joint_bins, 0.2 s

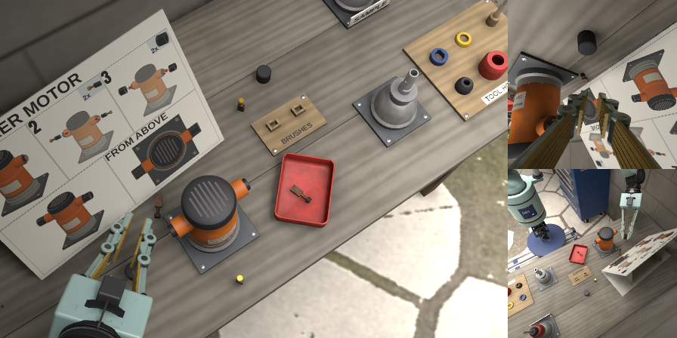R joints -49 56 86 113 -61 -29, 829 492 98, 62 -52 -59, 73 65 21, 20. Torso joints 148. Base. Camera 536 493 1059, 27 -22 -94, -55 -83 4

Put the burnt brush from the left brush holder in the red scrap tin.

135 136 120 137 129 91 29 128 128 128 128
